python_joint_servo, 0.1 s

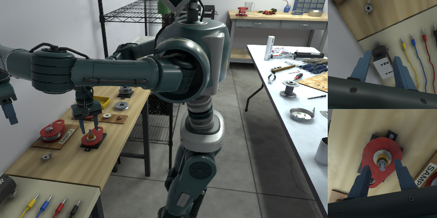R joints 71 3 -91 78 -108 84 -53, 436 60 76, 1 0 -100, 77 63 1, 44. L joints 107 42 -108 72 -76 88 -99, 560 299 266, 0 0 -100, -80 60 0, 41. Torso joints 483. Base. Camera -27 864 669, 15 -86 -49, -98 -17 0
right.servo_j([1.246, 0.053, -1.584, 1.363, -1.889, 1.471, -0.928])
right.gripper.move(0.044)
left.servo_j([1.865, 0.727, -1.892, 1.249, -1.322, 1.529, -1.731])
left.gripper.move(0.041)
torso.move(0.483)
base.move(0.000, 0.000, 0.000)

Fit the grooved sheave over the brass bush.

right.servo_j([1.307, 0.152, -1.542, 1.504, -1.836, 1.538, -0.903])
right.gripper.move(0.080)
